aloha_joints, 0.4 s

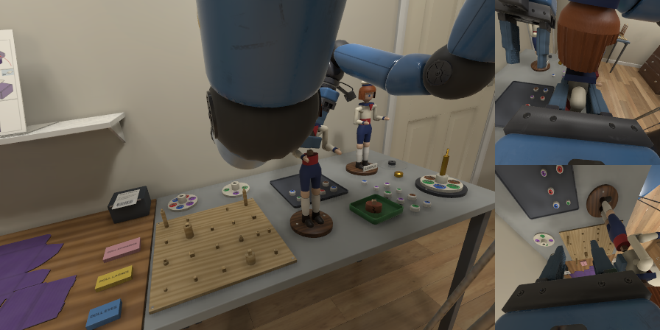R joints 15 17 89 27 -105 -82, 549 -237 990, 12 42 -90, -96 26 0, 49. L joints -20 20 61 75 -84 82, 459 -148 992, -26 -93 -27, -96 28 -1, 34. Torso joints 806. Base. Camera 56 286 1173, 80 -47 -37, -54 -83 -11
[-0.346, 0.346, 1.059, 1.309, -1.460, 1.423, 0.36, 0.255, 0.303, 1.558, 0.469, -1.827, -1.431, 0.52, 0.806, 0.000, 0.000, 0.000]

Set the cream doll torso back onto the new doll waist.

[-0.344, 0.350, 1.040, 1.311, -1.456, 1.407, 0.26, 0.254, 0.301, 1.562, 0.468, -1.826, -1.429, 0.52, 0.807, 0.000, 0.000, 0.000]
